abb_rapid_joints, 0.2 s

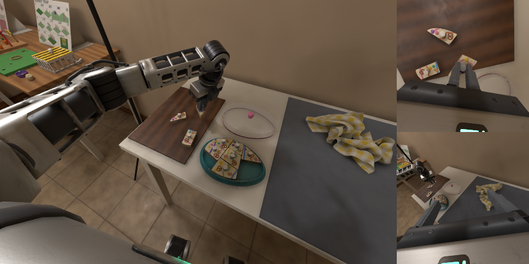R joints -15 60 72 119 -70 90 -15, 325 -406 385, 75 49 -44, 54 -84 0, 110. L joints 74 20 -75 71 -122 96 102, 563 144 94, 15 20 -97, 82 -58 0, 14. Torso joints 406. Base. Head 17 49. Camera 114 23 476, 62 19 -76, 29 -96 0
T_ROB_R: MoveAbsJ [-14.6,59.8,72.4,119.5,-69.7,90.2,-15.3], vmax, fine, tool0;
T_ROB_R: g_MoveTo 110.0;
T_ROB_L: MoveAbsJ [73.7,19.7,-75.0,70.6,-121.8,96.4,102.0], vmax, fine, tool0;
T_ROB_L: g_MoveTo 13.7;
Set_torso [406.2];
Set_base [0.0,0.0,0.0];
Set_head [16.9,49.3];

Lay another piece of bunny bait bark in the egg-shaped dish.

T_ROB_L: MoveAbsJ [73.8,22.4,-75.4,77.0,-121.0,96.0,96.4], vmax, fine, tool0;
T_ROB_L: g_MoveTo 8.9;
Set_head [16.8,49.3];
